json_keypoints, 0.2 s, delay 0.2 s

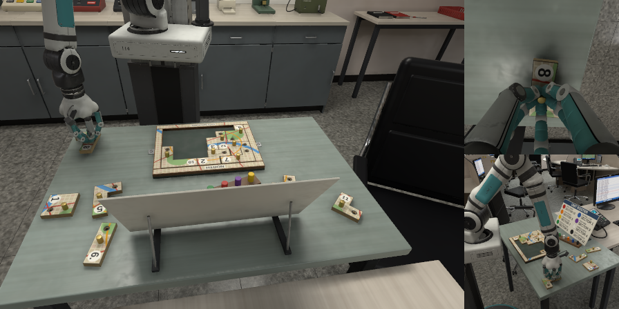R 411 -126 35, 0 0 -100, -63 -78 0, 8, tips 0 -11 147, 11 -3 147, 6 10 147, -8 10 147, -12 -4 146. Base. Camera 1134 364 568, -79 -2 -62, -6 100 4
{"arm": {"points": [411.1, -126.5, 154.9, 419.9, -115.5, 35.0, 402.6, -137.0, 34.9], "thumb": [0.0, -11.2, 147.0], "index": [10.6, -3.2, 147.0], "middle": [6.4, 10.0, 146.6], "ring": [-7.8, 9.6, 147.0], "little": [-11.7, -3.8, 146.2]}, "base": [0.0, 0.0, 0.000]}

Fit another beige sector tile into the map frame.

{"arm": {"points": [403.9, -103.1, 194.9, 409.7, -94.6, 75.0, 398.6, -111.2, 74.9], "thumb": [0.0, 0.9, 138.9], "index": [-7.3, 2.9, 136.0], "middle": [-2.6, -5.0, 135.6], "ring": [4.2, -5.4, 136.0], "little": [4.5, 2.3, 135.1]}, "base": [-0.1, -0.2, 0.000]}
